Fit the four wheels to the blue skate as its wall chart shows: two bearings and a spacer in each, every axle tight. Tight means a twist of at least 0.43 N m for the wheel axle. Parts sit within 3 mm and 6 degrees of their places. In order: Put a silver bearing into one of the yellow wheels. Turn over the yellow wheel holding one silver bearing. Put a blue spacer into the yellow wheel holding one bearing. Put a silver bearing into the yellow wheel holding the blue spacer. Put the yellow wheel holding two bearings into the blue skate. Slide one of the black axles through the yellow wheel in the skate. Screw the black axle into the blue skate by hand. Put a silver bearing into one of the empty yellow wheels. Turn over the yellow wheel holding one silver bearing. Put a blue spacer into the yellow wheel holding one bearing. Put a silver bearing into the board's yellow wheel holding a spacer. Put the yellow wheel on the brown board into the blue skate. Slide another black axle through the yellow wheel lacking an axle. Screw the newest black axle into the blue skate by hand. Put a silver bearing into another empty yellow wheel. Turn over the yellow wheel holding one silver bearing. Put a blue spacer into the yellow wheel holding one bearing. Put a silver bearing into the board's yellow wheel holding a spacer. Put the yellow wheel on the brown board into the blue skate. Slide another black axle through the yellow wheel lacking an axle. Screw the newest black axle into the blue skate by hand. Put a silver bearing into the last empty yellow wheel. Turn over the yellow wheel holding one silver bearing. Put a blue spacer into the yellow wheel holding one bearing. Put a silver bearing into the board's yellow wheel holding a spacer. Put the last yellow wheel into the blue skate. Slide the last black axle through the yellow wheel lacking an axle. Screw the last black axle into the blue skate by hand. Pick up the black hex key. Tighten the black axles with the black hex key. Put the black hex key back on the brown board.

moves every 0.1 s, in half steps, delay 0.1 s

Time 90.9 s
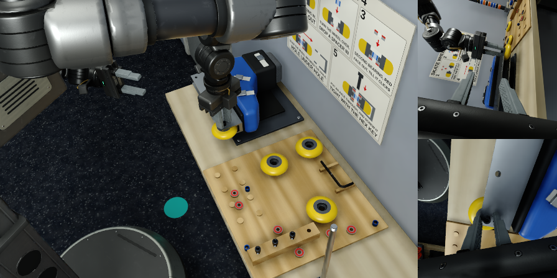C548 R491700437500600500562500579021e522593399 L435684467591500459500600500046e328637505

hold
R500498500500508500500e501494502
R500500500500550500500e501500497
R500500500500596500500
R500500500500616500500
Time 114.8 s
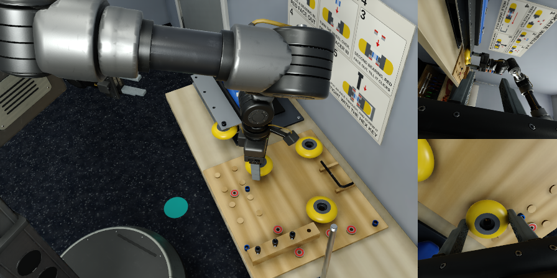C548 R512713407500600500476500403070e526598366 L435684466592500460500400499046e315658475

R498512501
R496506502500500500520
hold
hold
hold
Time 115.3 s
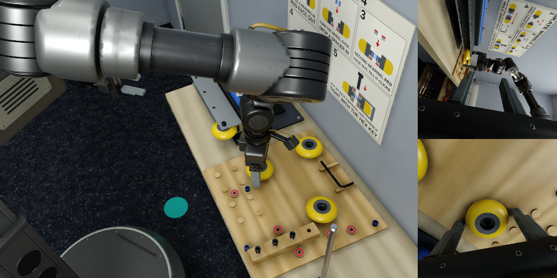C548 R512716407500600500476500403090e525601367 L435684467591500460500400499046e315658476

hold
hold
R500484500
R500466500
R500452500
R497450497501502502500
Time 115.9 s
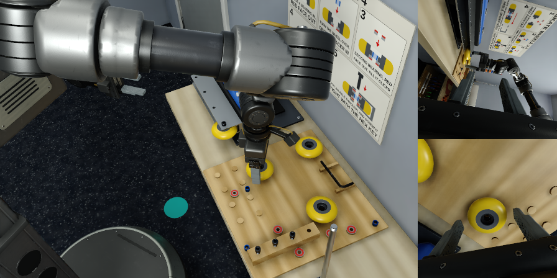C548 R512711407500600500476500403090e526599366 L435684467591500460500400499046e315658476

R486464484502506510500
R475484469505510522460
R462502454510516533460
R456510445513522540460
R464512455513518534460
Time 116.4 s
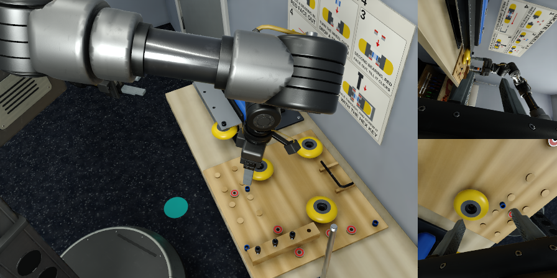C548 R506706400482598506467500406076e526594354 L435684467591500460500400499046e315658476

R478510470510512522460
R488506488505506511471 L498500501
R495502498
hold
hold
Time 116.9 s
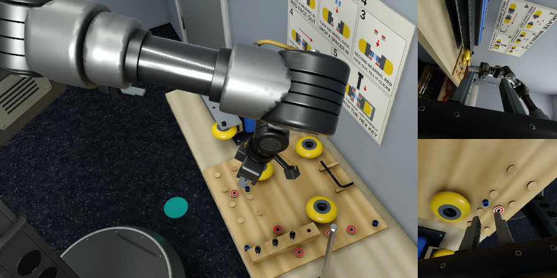C548 R501707394469594513460500409025e525594345 L435684467591500460500400499046e315658475

L500500500
hold
R500500500
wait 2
R499510498e502502510
R499520498
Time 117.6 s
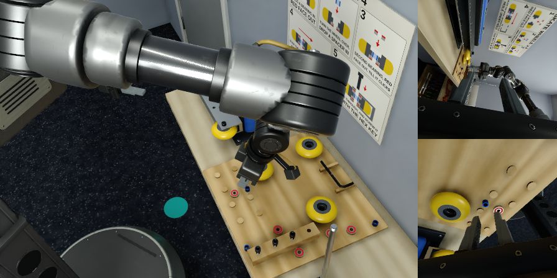C548 R502707394469594513460500409025e525594345 L435684467591500460500400499046e315658476

R501528502
R500530500501500502500
R500524500
R500514500
R500506500
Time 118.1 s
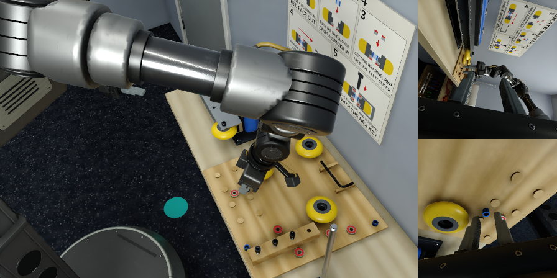C548 R502714394468594514460500409025e525597349 L435684467591500460500400499046e315658476

hold
hold
R500498500500500500475
hold
R500500500
hold
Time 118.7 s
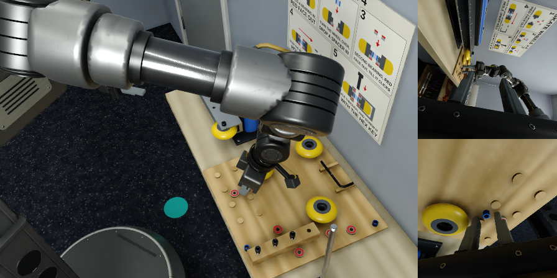C548 R502715394468594514460500409023e525598349 L435684467591500460500400499046e315658476

hold
hold
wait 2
R498482501
R501464502
R508452514
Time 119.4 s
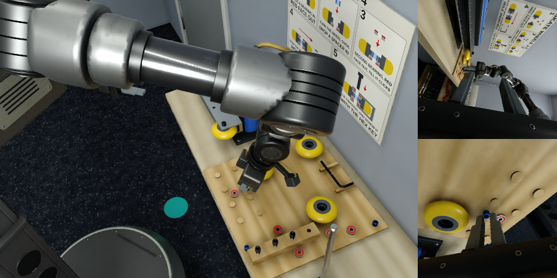C548 R502712394468594514460500409011e525597348 L435684467591500460500400499046e315658476

R517450528500500500500
R532470547
R540494561
R534510551
R521512532
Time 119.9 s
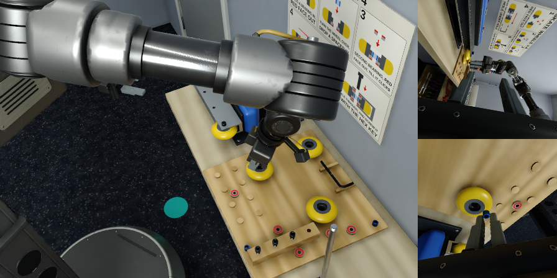C548 R509705405468594514460500409011e526594352 L435684467592500460500400499046e315658476

R509508516
hold
R500500500
hold
hold
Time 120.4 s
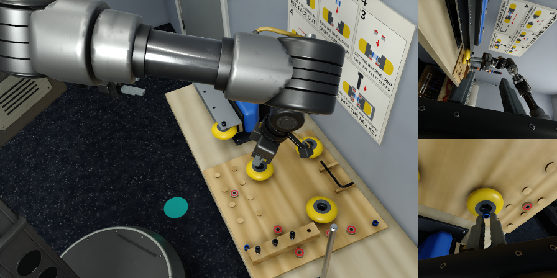C548 R511706408468594514459500409011e526595356 L435684467591500460500400499046e315658476

hold
hold
R500504500
R500510500
R498514501
R500516500e500504511
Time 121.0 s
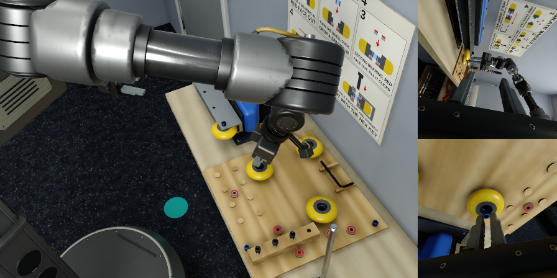C548 R511708408468594514460500409011e526596357 L435684467591500460500400499046e315658476

R500512500
R500506500
R499504498
hold
hold
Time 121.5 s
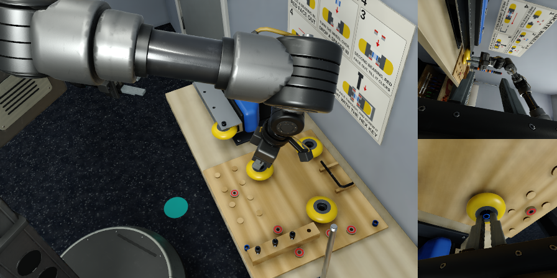C548 R511710408468594514459500409011e526597358 L435684467591500460500400499046e315659476

hold
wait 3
R497500499500494500500
R497500499500490500500
R500500500500492500500
hold
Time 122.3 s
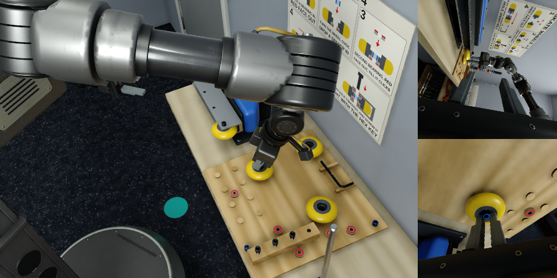C548 R511710408468594513464500407011e526597359 L435684467591500460500400499046e315659476

hold
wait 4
R500498500500500500514
R500498500499500498511
hold
R498500501
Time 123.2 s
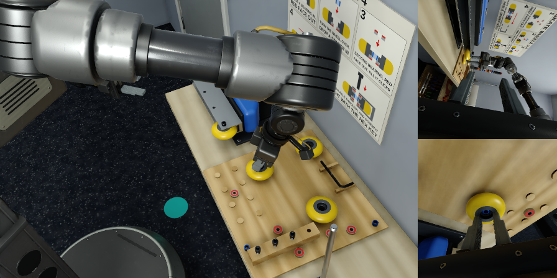C548 R511710408468594512464500407025e526597359 L435684467591500460500400499046e315659476

hold
hold
hold
R495486494499508498500
R486472484497520493514
R467474466491544484500
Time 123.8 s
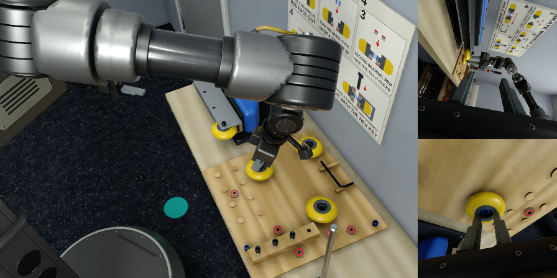C548 R510709408469594512462500407022e526596358 L435684467591500460500400499046e315659476

R451484449485568476500
R443496440478582475500
R446504443474582476500
R459512457477566484500e500522529
R476516476485542491500e501518532
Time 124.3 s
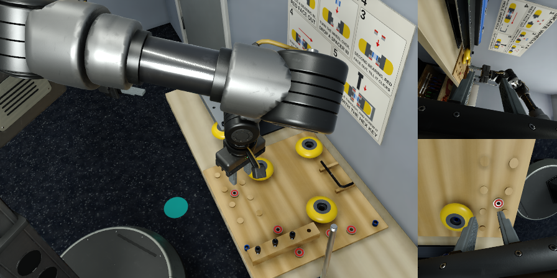C548 R498706394496600507416500446036e525596348 L435684467591500460500400499046e315659476

R490512487492522497500
hold
R499500498498500501500
hold
R500500500
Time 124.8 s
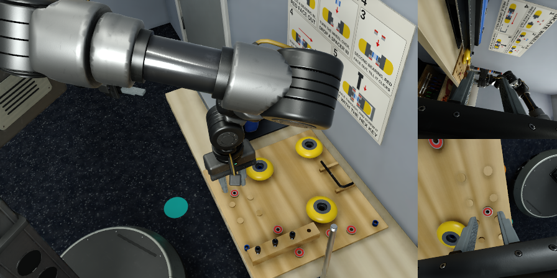C548 R495708391500600500407500464036e525598353 L435684467591500460500400499046e315658476

R500502500
R500512500
R500522500
R500530500
R500532500
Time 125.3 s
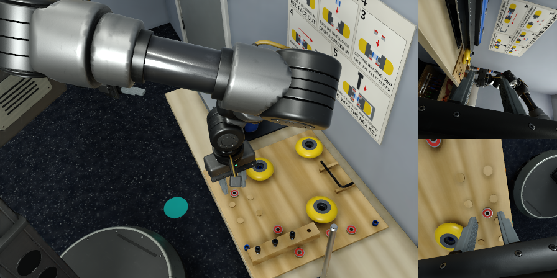C548 R495711391500600500407500464036e525600354 L435684467591500460500400499046e315658476

R500526500
R500516500
hold
hold
R499500498500500500464
